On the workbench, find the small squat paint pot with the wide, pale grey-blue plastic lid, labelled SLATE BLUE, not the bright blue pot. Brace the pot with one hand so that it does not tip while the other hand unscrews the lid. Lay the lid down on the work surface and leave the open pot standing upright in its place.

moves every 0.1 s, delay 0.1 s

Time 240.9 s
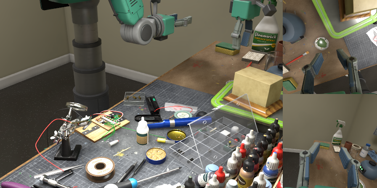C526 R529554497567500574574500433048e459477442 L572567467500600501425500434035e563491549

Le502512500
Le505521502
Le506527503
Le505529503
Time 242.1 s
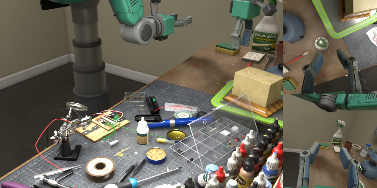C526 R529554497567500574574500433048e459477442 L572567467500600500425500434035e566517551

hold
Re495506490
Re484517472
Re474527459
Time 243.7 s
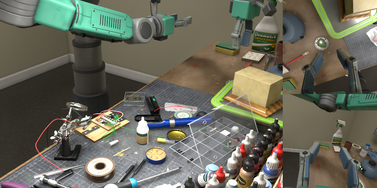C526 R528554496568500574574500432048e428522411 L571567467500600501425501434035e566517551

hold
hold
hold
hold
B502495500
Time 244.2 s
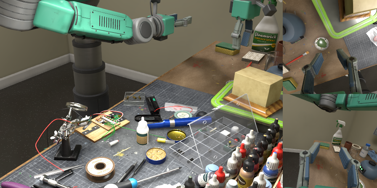C526 R528554496567500574574500433048e427524411 L571567466500600501425501434035e566517551

B505487500
B509477500
B513468500
B516460499
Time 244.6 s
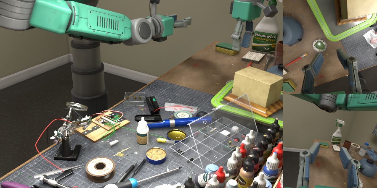C526 R527554491567501574574500433048e425524406 L570567461500600500425500434035e564517546

B519453499
B521447499
B523443499
B524439499
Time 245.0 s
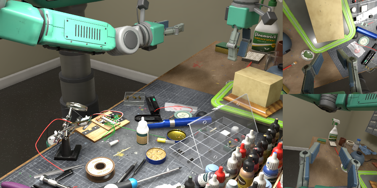C526 R518554469568500574574500432048e417524386 L561567439500600501425500434035e556517526

B526437499
B527435499
B527434499
B526435499
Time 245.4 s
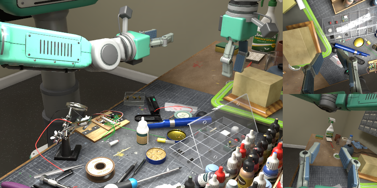C526 R508554441568500573573500432048e407524359 L550567411500600501425500434035e546517499

B525438499
B523441499
B521446499
B519452499
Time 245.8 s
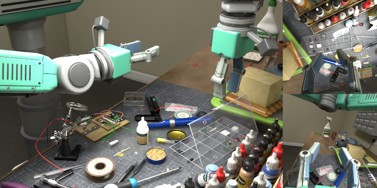C526 R497554415568500573573500432048e396524333 L540567384500600501425501434035e536517472

B517459499
B514466499
R501499504 B510474499
B507483500
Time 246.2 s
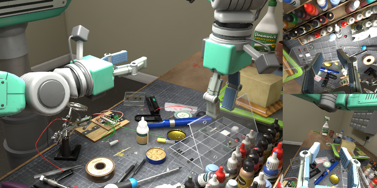C526 R490554397568500573573500432048e389524315 L533567367500600501424501434035e529517454

B503492500
hold
hold
hold
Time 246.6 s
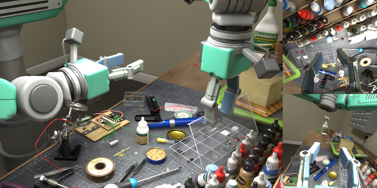C526 R489554395568500573573500432048e387525310 L532567364500600501424501435035e528517450

hold
hold
hold
hold
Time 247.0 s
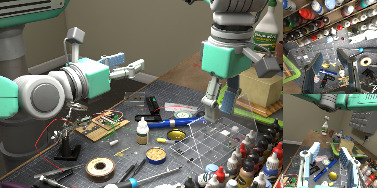C526 R489554395568500573573500432048e387524310 L532567364500600501424500435035e527517449

hold
hold
L500510502500500500465
L500523503
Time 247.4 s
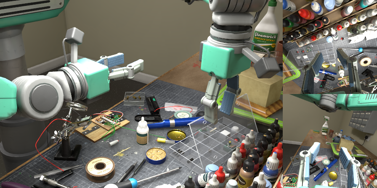C526 R489554395568500573573500432048e387524310 L532567364500600501424501435035e527517449

L501535504e497520501
L502540503499500500500e496523501
L500542503e495523500
L499538502e494519498
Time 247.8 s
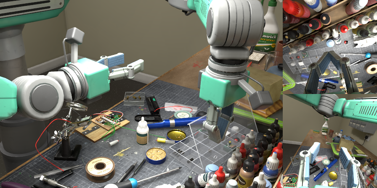C526 R489554395568500573573500432048e387524310 L533583365500600500424500435000e527524450

L499530501e493516496
L500521501
L499513501
L499509501
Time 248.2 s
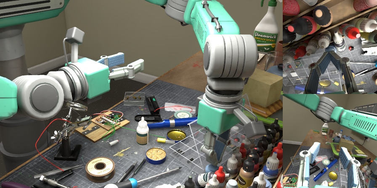C526 R489554395568500573573500432048e387524310 L533595365500600500424500435000e525531450

L499505501
L499503501
hold
hold
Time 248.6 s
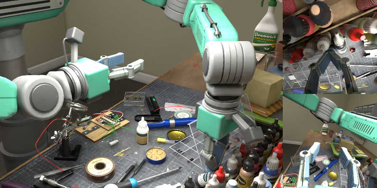C526 R489554395568500573573500432048e387524310 L533597365500600500424500435000e524532450

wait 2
L498500502
hold
L497500503
hold
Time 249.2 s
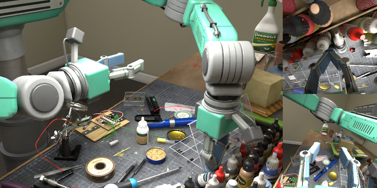C526 R489554395568500573573500432048e387524310 L532597365500600500424500435000e524532450

L497501503
L498501504
L497500504
hold
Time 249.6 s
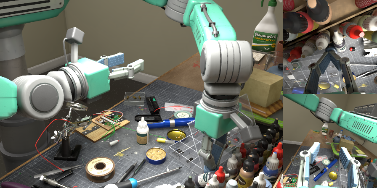C526 R489554395568500573573500432048e387524310 L532597366500600500424500435000e525532451

L498501503
L500500503
L501500503
L503501504
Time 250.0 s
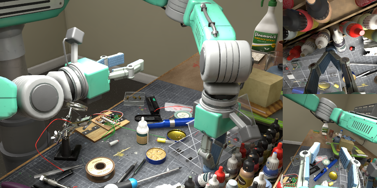C526 R489554395568500573573500432048e387524310 L532597366500600500424500435000e525532451

L505500506
L507500508
L507500508
L507500507e500504503
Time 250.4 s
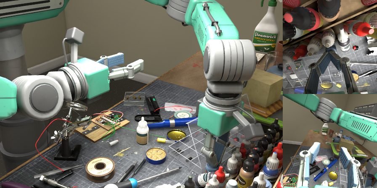C526 R489554395568500573573500432048e387524310 L534597368500600500424500435000e526531452

L506500506
L504498505
L501496504500500500532
L500494502
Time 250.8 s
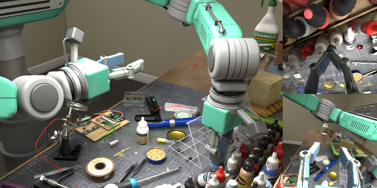C526 R489554395568500573573500432048e387524310 L536597370500600500424500435000e527532454

L499493501
L499494501
hold
hold
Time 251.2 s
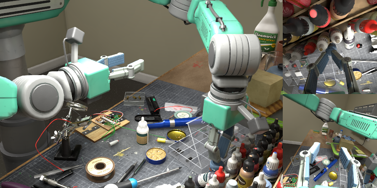C526 R489554395568500573573500432048e387524310 L536595370500600500424500435021e527531454

hold
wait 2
L499502499
L498506498
L498508497
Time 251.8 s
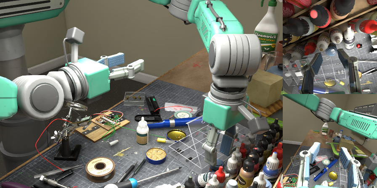C526 R489554395568500573573500432048e387524310 L536596370500600500424500435038e527531454

L499507498
L499505500
hold
hold
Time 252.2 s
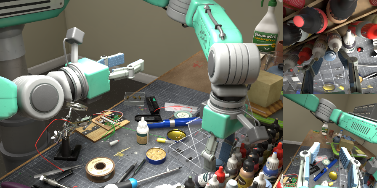C526 R489554395568500573573500432048e387524310 L536599368500600500424500435038e526532452

L499498500500500500462
hold
L499499501
hold
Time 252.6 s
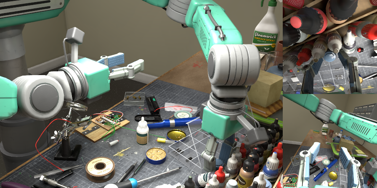C526 R489554395568500573573500432048e387524310 L536599368500600500424500435033e526532452

hold
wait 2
L500498500
L500497500
L500493500
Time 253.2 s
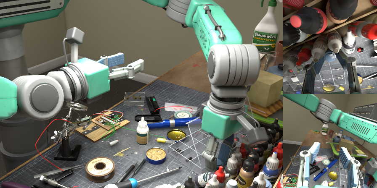C526 R489554395568500573573500432048e387524310 L536599368500600500424500435029e526532452

L499487501e499499498
L499480501
L499474501
L500465501
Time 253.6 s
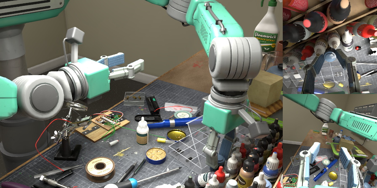C526 R489554395568500573573500432048e387524310 L536595368500600500424500435029e526531453

L500458501e504481500
L499451501e503481498
L498446502e503477499
R503499504 L496445509e506475504
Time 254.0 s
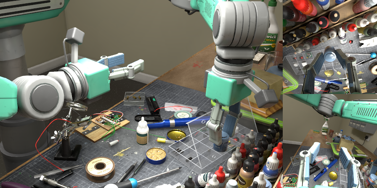C526 R489554395568500573573500432048e387525310 L536579368500600500424500435029e529523453

R507501509 L493450519e509481512
R511502514 L489464534e514490526
R514503517 L485478546
R515503518 L483488553e518490545
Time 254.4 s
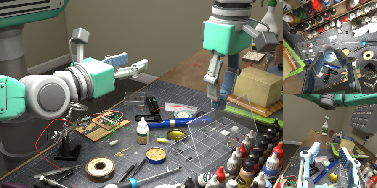C526 R492555398568500573573500432048e390526312 L533559375500600500424500435029e533515461

R515504517 L481493555
R514503516 L480494555
R514502516 L480494554e509499545
R514503516 L481494554e506503545
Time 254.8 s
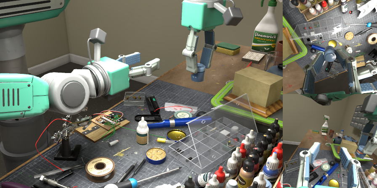C526 R499557405568500573573500432048e397531317 L526555398501600499424500435029e540511481

R513504516 L481495552e503503541
R511501513 L483494544
R507503510 L486497535
R504499504 L491497519
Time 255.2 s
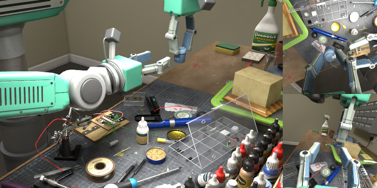C526 R505559411568500573573500432048e403534322 L518553419500600499424500435029e542511499

hold
L498499500
hold
R498499501
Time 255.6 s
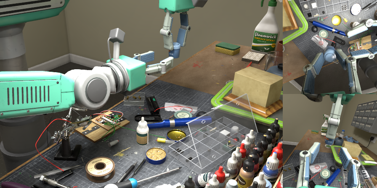C526 R506559412568500573573500432048e404534323 L516553424500600500424500435029e542510503

hold
R501498503
R505498507
R510498514
